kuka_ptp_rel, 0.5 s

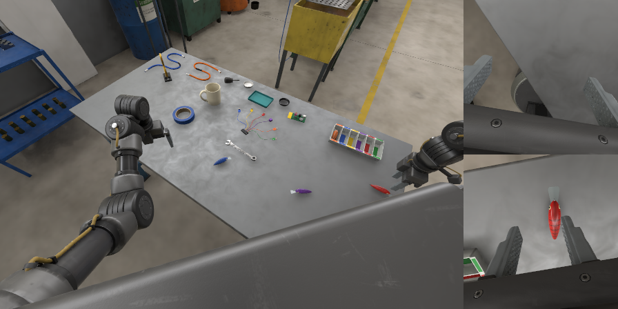R joints 68 91 -110 86 -49 1 41, 246 -705 69, -3 -4 -100, -70 71 -1, 48. L joints 37 -9 1 73 -22 -112 25, 613 161 117, 0 0 -100, 0 -100 0, 110. Torso joints 900. Base. Camera 118 -19 722, 53 -14 -84, -26 -97 0

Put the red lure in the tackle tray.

R: PTP_REL {A1 -3.00, A2 2.40, A3 -3.10, A4 0.45, A5 7.10, A6 2.90, A7 6.71}
L: PTP_REL {A1 -0.04, A2 -0.01, A3 0.02, A4 0.09, A5 -0.01, A6 -0.04, A7 -0.02}
